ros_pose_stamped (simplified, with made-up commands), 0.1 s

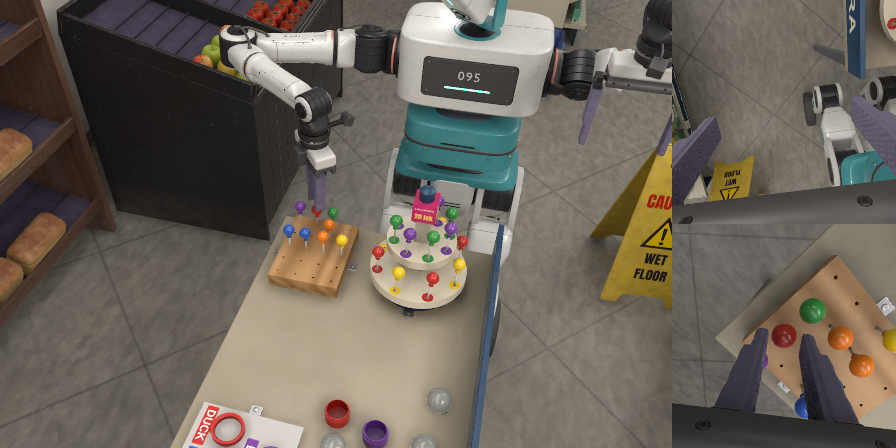R 339 -296 79, 0 0 -100, 79 62 0, 31. L 340 300 353, 0 0 -100, 0 -100 0, 128. Base. Camera 1386 25 1027, -71 -19 -68, -25 97 0
right_pose: {position: {x: 0.3385, y: -0.2965, z: 0.0795}, orientation: {x: -0.438, y: -0.899, z: -0.001, w: 0.001}}
right_gripper: {position: 0.0314}
left_pose: {position: {x: 0.3400, y: 0.2996, z: 0.3531}, orientation: {x: 1.000, y: 0.000, z: 0.000, w: 0.000}}
left_gripper: {position: 0.1280}
base: {forward: 0.0000, left: 0.0000, turn_left: 0.000}

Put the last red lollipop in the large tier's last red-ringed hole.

right_pose: {position: {x: 0.3376, y: -0.2967, z: 0.0725}, orientation: {x: -0.437, y: -0.899, z: -0.002, w: 0.001}}
base: {forward: 0.0000, left: 0.0001, turn_left: 0.000}
